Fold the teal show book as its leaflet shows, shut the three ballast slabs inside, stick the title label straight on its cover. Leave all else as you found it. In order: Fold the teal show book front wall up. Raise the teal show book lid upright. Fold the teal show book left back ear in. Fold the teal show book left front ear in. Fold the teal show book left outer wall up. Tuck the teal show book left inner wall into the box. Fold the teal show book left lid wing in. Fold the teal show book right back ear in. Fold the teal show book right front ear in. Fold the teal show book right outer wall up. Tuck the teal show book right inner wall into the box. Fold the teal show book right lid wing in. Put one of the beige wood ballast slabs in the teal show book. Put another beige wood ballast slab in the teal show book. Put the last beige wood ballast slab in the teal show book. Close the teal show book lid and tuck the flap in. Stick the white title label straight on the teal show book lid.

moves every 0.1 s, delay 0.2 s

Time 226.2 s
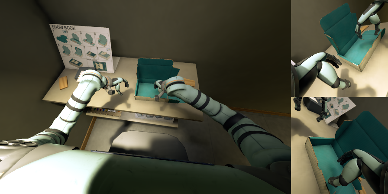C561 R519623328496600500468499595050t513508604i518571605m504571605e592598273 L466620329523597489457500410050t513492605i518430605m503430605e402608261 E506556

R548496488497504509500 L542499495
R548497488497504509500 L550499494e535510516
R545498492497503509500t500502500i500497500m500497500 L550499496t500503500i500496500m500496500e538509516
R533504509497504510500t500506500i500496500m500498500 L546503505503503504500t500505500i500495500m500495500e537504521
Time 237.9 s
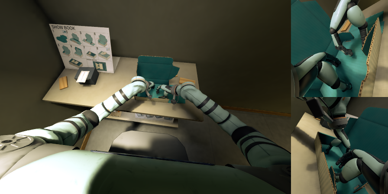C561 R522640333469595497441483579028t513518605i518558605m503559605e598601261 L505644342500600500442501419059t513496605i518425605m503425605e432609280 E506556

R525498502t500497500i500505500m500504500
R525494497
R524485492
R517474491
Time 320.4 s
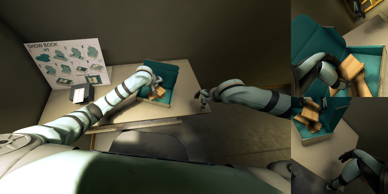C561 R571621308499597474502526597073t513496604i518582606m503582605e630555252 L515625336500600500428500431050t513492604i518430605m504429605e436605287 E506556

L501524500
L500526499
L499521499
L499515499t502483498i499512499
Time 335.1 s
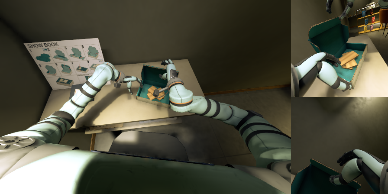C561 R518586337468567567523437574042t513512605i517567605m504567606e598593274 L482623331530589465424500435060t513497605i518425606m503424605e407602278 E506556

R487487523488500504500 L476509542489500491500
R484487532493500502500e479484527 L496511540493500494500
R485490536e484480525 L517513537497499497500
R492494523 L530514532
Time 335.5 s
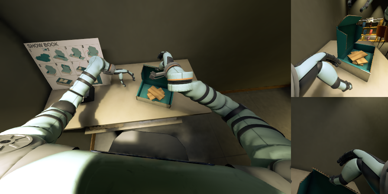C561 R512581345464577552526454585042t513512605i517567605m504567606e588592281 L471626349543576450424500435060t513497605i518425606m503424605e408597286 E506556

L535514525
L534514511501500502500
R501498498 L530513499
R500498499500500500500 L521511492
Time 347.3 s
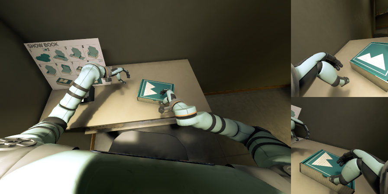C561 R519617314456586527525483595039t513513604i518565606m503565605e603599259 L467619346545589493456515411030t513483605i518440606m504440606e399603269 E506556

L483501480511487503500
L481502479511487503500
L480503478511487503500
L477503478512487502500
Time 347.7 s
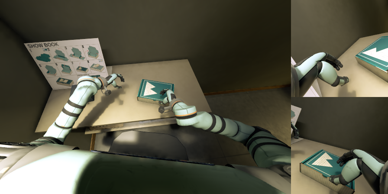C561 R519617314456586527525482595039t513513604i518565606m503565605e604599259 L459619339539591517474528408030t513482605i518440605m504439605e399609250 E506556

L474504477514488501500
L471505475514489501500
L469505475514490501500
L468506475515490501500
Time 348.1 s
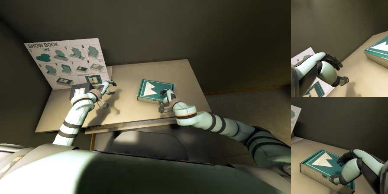C561 R519617314456586527525482595039t513513604i518565606m503565605e603599260 L448621330531586541491545411030t513482605i518439605m504439605e404612226 E506556

L467507475515490500500
L467507474515490500500
L467506474515490500500
L466507475515490500500
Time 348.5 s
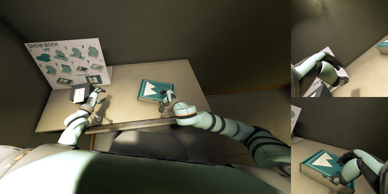C561 R519617314456586527525482595039t513513604i518565606m503565605e603599260 L434623320522575563503564423030t513482605i518439605m504439605e410606203 E506556

L466507477515490501500
L462508481515492504500
L458508486515495507500
L456508493513498510500
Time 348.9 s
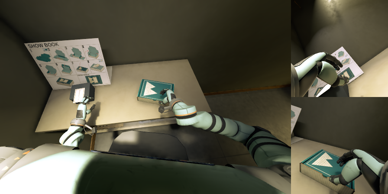C561 R519617314456586527525482595039t513513604i518565606m503565605e603599260 L419625309511558580513579441030t513482605i518439605m504439605e417600190 E506556

L460508499511500512500
L475505501506500508500
L491501501
hold
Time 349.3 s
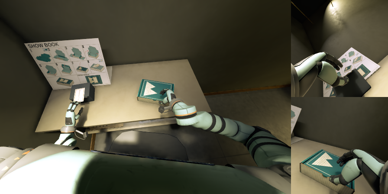C561 R519617314456586527525482595039t513513604i518565606m503565605e604599260 L400628306502542591502591458030t513482605i518439605m504439605e411600193 E506556

hold
hold
hold
L500499500
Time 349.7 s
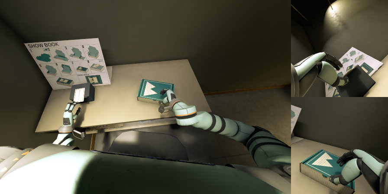C561 R519617314456586527525482595039t513513604i518565606m503565605e603599260 L398628306501541591500591459030t513482605i518439605m504439605e410600194 E506556

L500500501
hold
hold
hold
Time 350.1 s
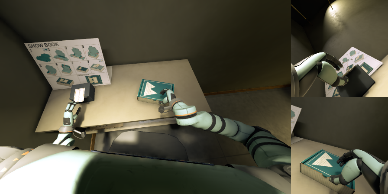C561 R519617314456586527525482595039t513513604i518565606m503565605e604599260 L398629306501541591500591459030t513482605i518439605m504439605e410600194 E506556

L498501508t500496500i500504500m500504500
L495503516500499500500t500494499i500503500m500501500
L494502516t500498500i500501500m500501500
L496500513500499500500t500497500i500502500m500501500
L498500511t501490498i500507498m500504499
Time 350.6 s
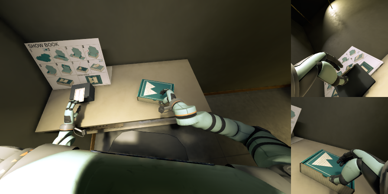C561 R519617314456586527525482595039t513513604i518565606m503565605e603599260 L397630310500541591500591459025t513479604i518442605m504441605e409602197 E506556

L498499510t500499500i500501500m500501500
L499498506t500493498i500505499m500503499
Lt499505501i500497501m500500501
hold
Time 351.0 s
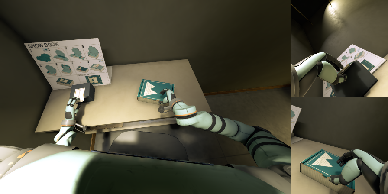C561 R519617314456586527525482595039t513513604i518565606m503565605e604599260 L395630316500541591500591459016t513473603i518446604m504443605e408605202 E506556

Lt500502501i500500501m500501501
Lt500497500i500504500m500505500
Li500505500
Lt500496500i500505500m500505500
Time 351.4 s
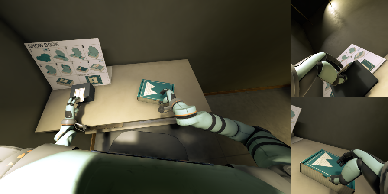C561 R519617314456586527525482595039t513513604i518565606m503565605e604599260 L395630316499541591500591459020t512477604i518444605m504444605e408605202 E506556

Lt500497500i500505500m500505500
Lt500497500i500505500m500505500
Lt500497501i500501500m500503500
Lt500497500m500500499
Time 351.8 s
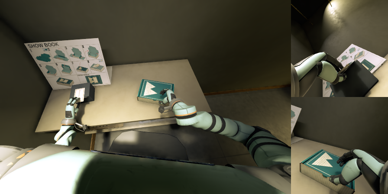C561 R519617314456586527525482595039t513513604i518565606m503565605e604599260 L395630316499541591500591459010t513472604i518450606m504449606e408605202 E506556

Lt500496500
Lt500495500
hold
Lt500497500i500502499
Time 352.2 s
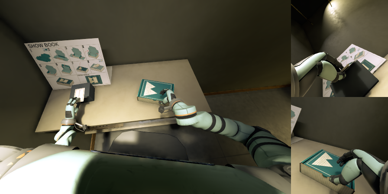C561 R519617314456586527525482595039t513513604i518565606m503565605e603599260 L395630316499541591500591459006t513469604i518450606m503450605e408605202 E506556

Lt500496498i500505498m500502499
Lt501490496i499509497m500504499
Lt502484492i499513495m500506497
Li499514494m500506497
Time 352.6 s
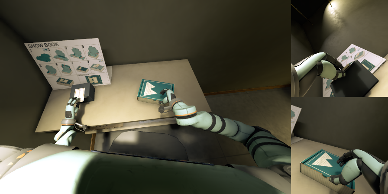C561 R519617314456586527525482595039t513513604i518565606m503565605e603599260 L395630316499541591500591459001t513464604i518451605m503450605e408605202 E506556

Lt502485493
Lm501506497
hold
L500499498m500506498
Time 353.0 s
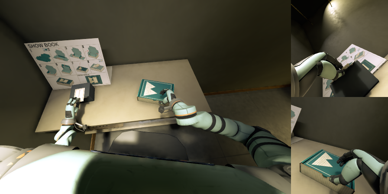C561 R519617314456586527525482595039t513513604i518565606m503565605e603599260 L395630316499541591500591459000t513461603i518452605m503451604e408605202 E506556

L501497493m500506498
L503494488
L504490482
L504487481
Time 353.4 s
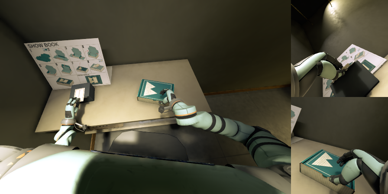C561 R519617314456586527525483595039t513513604i518565606m503565605e604599259 L395630316499541591500591459000t513461603i518452605m503452605e408604201 E506556

L504484481
L505481481
L505475480
L504472481
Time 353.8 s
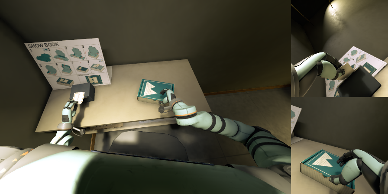C561 R519617314456586527525482595039t513513604i518565606m503565605e604599260 L397625308499541591500591459000t513461603i518454604m504452604e410600194 E506556

L503481488
hold
L500498500
hold
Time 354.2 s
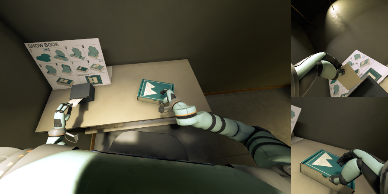C561 R519617314456586527525482595039t513513604i518565606m503565605e603599260 L399615301499541591500591459000t513461603i518454604m504452604e411593185 E506556

Le496498500
Le484491501
Le472484503
Le466480507
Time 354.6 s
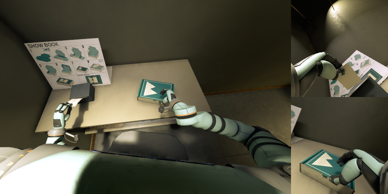C561 R519617314456586527525482595039t513513604i518565606m503565605e604599260 L399615301499541591500591459000t513461603i518454604m504452604e410593185 E506556

Le463477511
Le461474515
Le460473521
L501498500e461472526
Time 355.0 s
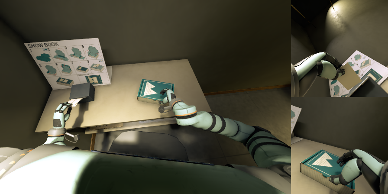C561 R519617314456586527525482595039t513513604i518565606m503565605e604599260 L399615301500541591501591459000t513461603i518454604m504452604e396584188 E506556

Le463472532
Le464471540
L501499500e469474544
Ri500498500m500499500 Le475477546
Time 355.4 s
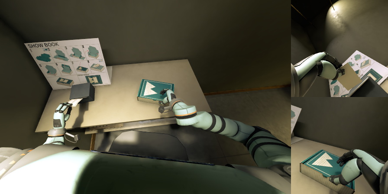C561 R519617314456586527525482595039t513513604i518565606m503565605e604599260 L399615301500541591501591459000t513461603i518454604m504452604e379572199 E506556

R504498505499497499500t500505500i500494500m500495500 L513495501500502500500e486488532
R508497513498493497500i500494500 L533490502500504501500
R511497517497490497500m500495500 L547489504500505501500t502487494i499512495m500506497
R512496519497489497500t500501500m500499500 L550492507500505500500
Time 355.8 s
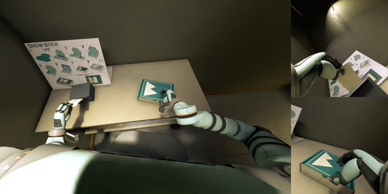C561 R520617315456586526523483596037t513514604i518563606m504564605e605597261 L401615301500541591500591459000t513461603i518454604m504452604e369562216 E506556

R512496519496489496500t500507499i500494498m500497499 L550496509500506500500
R511496519496489496500t500501500i500499500m500499500e513468515 L549498511500507500500
R510496519497489497500t500504499i500497499m500498499e511469514 L549499512500507499500
R510496519497490497500t501510498i500494499m500496499 L549499511499506499500
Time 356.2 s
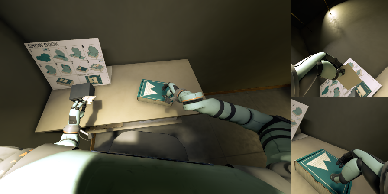C561 R524616323458590514506487599028t513519604i518558605m504560605e611585268 L421612304506541591497591459000t513461603i519454604m504453604e372573216 E506556

R511496519497490497500t500499500i500502500m500500501 L549499511499506500500e518534514
R511495519497489497500t500497501m500501501 L550499511500507500500
R510496518496489496500 L550499511500507500500
R510496518496489496500 L549499511500507500500
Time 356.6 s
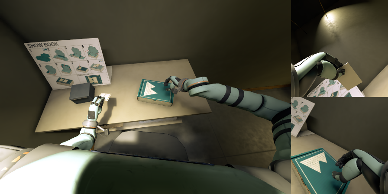C561 R529615332461592503489492599017t513526603i518553604m504556604e615572273 L443613309513542590494591458000t513462603i519454604m504453604e380589220 E506556

R510496518497489497500 L549500511499507500500
R510496519497490496500 L549500511499507500500
R510495519497490496500 L549499511500506500500
R510496518497489497500 L548499511500506499500
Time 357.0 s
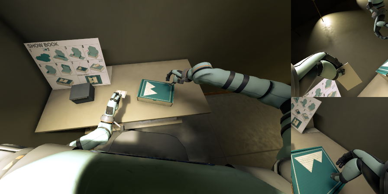C561 R533615340467594492472499596026t513520604i518558605m504558605e615563279 L465614315521542588490591459000t513462603i519454604m504453604e392603227 E506556

R507497513498492498500 L549499511499507499500e532519524
R503497505 L549499511499507500500e533516526
R500498500500499499500 L549500511500506500500e535514524
L549500511500506500500e537512524
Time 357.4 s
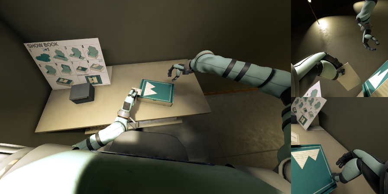C561 R537614347473595483459504591026t513520604i518558605m504558605e612557283 L486614320528543586487590459000t513462603i519454604m504453604e406614236 E506556

L549499511499506500500e536509524
L548499511499506500500
L535498508499505500500
L515498503
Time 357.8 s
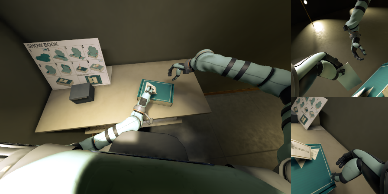C561 R537613348474595483458505591026t513520604i518558605m504558605e611557284 L508615325535543583483590460000t513462603i519454604m504453604e422619246 E506556

L503498500
hold
L499498499
hold
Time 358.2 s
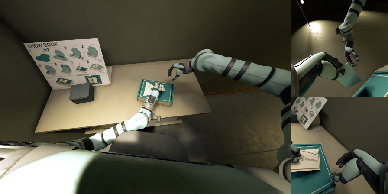C561 R537613347474595483458505591026t513520604i518558605m504558605e611557284 L517615327538544581481590460000t513462603i519454604m504453604e429620250 E506556

hold
L499498499
hold
hold
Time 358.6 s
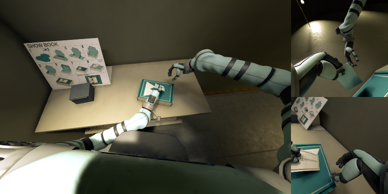C561 R537613348474595483458505591026t513520604i518558605m504558605e611557284 L517615327538544581481590460000t513462603i519454604m504453604e429620250 E506556

L499500499
L502508499500498499500
L504516499500496499500
L504516499
L501514499
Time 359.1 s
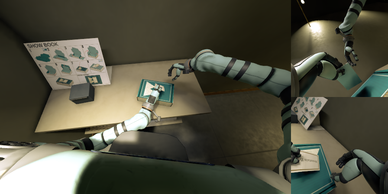C561 R537613348474595483458505591026t513520604i518558605m504558605e611557284 L518617327537544582482590460000t513462603i519454604m504453604e430620250 E506556

R499498499 L499512499t503488494i497512495m500507496
L499510499500500501500
L499510499
L499510499
